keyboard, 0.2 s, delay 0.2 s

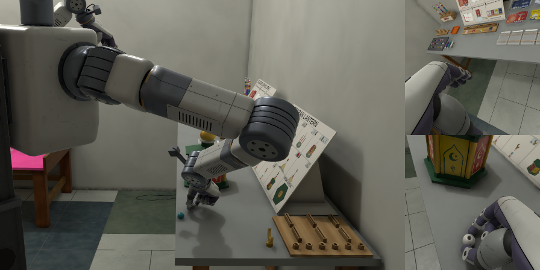R -6 520 1080, -33 91 27, 63 0 77, 7, tips 15 31 123, 15 64 124, 6 43 71, -10 40 63, -21 39 57. L -372 124 1497, 0 100 0, -63 0 -77, 96, tips 15 12 123, 21 -106 124, 4 -106 125, -13 -107 122, -28 -104 102. Base. Camera 528, 1 27 96, 100 -4 0

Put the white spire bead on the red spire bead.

R> x7 thumb 1 6 -2 index 1 -6 -2 middle 0 0 -2 ring 0 0 -2 little 1 0 -2
